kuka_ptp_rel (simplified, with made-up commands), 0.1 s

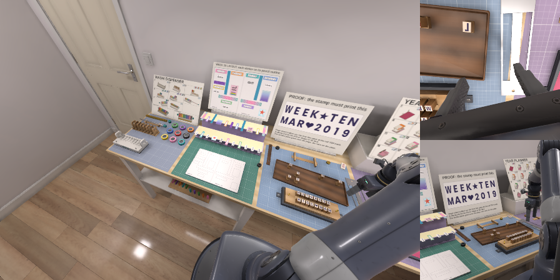R joints 40 52 63 1 65 123, 492 -357 68, 0 1 -100, 28 -96 -1, 75. Torso joints 465. Base. Camera 17 180 686, 65 24 -72, 35 -94 0

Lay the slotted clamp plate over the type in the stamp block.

PTP_REL {A1 0.58, A2 2.11, A3 -3.95, A4 -0.04, A5 1.81, A6 3.55}
